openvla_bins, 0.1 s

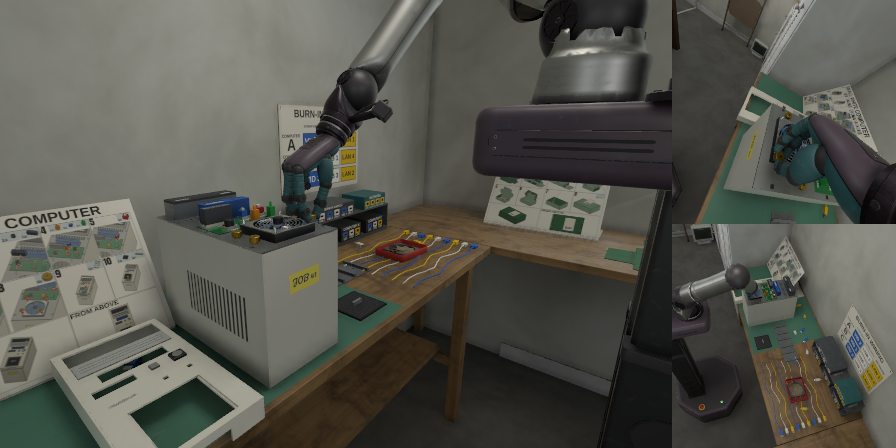R -45 -20 638, 0 97 26, -81 16 -57, 7, tips 13 34 124, 24 57 125, 6 56 124, -10 41 57, -22 41 52. Base. Camera 422, 0 -97 -26

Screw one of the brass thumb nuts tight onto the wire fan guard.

127 129 128 129 168 139 0 128 128 128 128 128 128 128 128 128 128 128 128 128 128 128 128 128 128
